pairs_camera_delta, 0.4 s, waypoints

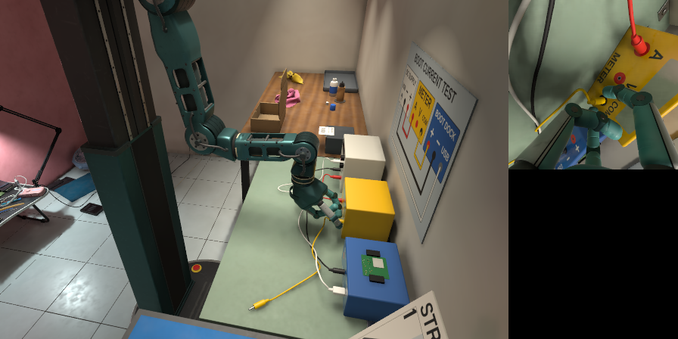R 222 143 866, 64 71 29, 74 -47 -49, 37, tips 0 30 106, 22 13 152, -22 13 152. Base. Camera 629, -2 -84 -54

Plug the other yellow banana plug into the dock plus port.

position x=-29 y=-17 z=-21 rotation rx=+0.0 ry=+7.7 rz=+3.7 grip=-1 thumb thumb_x=+0 thumb_y=+0 thumb_z=-1 index index_x=+1 index_y=+0 index_z=-1 middle middle_x=+0 middle_y=+0 middle_z=+0
